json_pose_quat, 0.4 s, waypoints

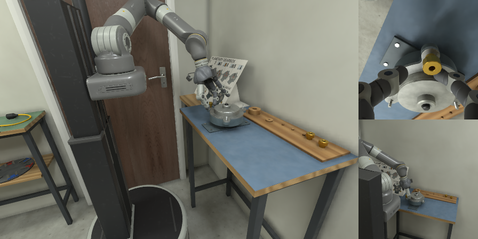R 453 -10 92, 16 -21 -97, 81 59 0, 38, tips 0 -27 176, 30 119 162, 0 34 180, -30 119 162. Camera 176 -758 372, 15 90 -41, 98 -19 -7
{"arm": {"position": [0.453, -0.010, 0.092], "rotation": [0.117, 0.449, 0.884, -0.057], "gripper": 0.038, "thumb": [0.000, -0.027, 0.176], "index": [0.030, 0.119, 0.162], "middle": [0.000, 0.034, 0.180], "ring": [-0.030, 0.119, 0.162]}}

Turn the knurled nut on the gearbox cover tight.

{"arm": {"position": [0.469, 0.032, 0.092], "rotation": [0.118, 0.450, 0.883, -0.059], "gripper": 0.029, "thumb": [0.000, -0.028, 0.176], "index": [0.030, 0.123, 0.159], "middle": [0.000, 0.025, 0.178], "ring": [-0.030, 0.123, 0.158]}}
